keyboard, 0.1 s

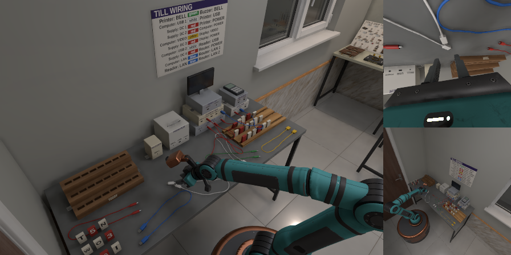R -50 930 725, -60 73 31, -44 1 -90, 35. Camera 1807, 0 64 77, 100 0 0

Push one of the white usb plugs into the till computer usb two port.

> a1 f4
